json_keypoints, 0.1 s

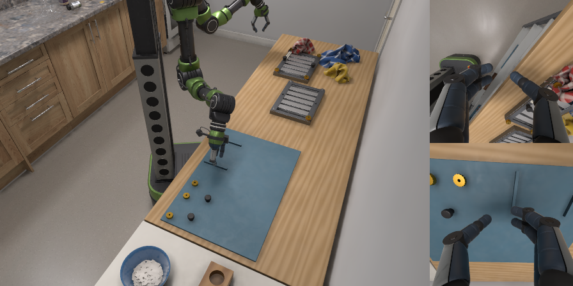R 177 -607 959, 0 1 -100, 38 93 1, 33, tips 0 -26 145, 12 24 146, -12 24 147. L 541 475 998, 0 -1 -100, 100 -4 0, 30, tips 0 24 145, 12 -23 146, -12 -23 147. Base. Camera 103 -1499 1904, 5 72 -69, 100 -8 0
{"right": {"points": [176.6, -607.7, 1079.3, 166.8, -631.1, 959.1, 186.9, -582.2, 959.5], "thumb": [0.0, -25.9, 145.3], "index": [11.5, 24.0, 146.4], "middle": [-11.5, 24.2, 146.8]}, "left": {"points": [540.8, 476.1, 1117.6, 565.9, 474.4, 997.7, 516.2, 476.3, 997.6], "thumb": [0.0, 24.0, 145.4], "index": [11.5, -22.7, 146.5], "middle": [-11.5, -23.0, 146.6]}, "base": [0.0, 0.0, 0.000]}

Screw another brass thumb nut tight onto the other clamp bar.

{"right": {"points": [112.3, -647.9, 1068.0, 100.0, -671.4, 948.1, 122.8, -624.2, 948.0], "thumb": [0.0, -25.5, 145.2], "index": [11.5, 24.5, 146.4], "middle": [-11.5, 24.6, 146.8]}, "left": {"points": [540.8, 476.1, 1117.7, 565.9, 474.3, 997.7, 516.0, 476.3, 997.6], "thumb": [0.0, 23.4, 145.4], "index": [11.5, -22.3, 146.4], "middle": [-11.5, -23.1, 146.5]}}
